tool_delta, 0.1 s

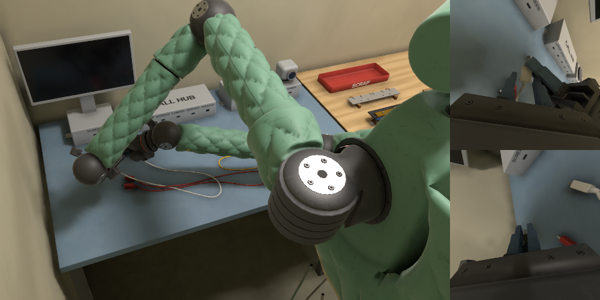R -308 949 961, -83 54 10, 55 79 29, 11. L -298 951 928, 11 65 75, 65 -62 44, 34. Base. Camera 1042, 3 69 73, 100 -5 0

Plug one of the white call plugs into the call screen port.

R500500500500500500489 L500500500500500500466 B500500500
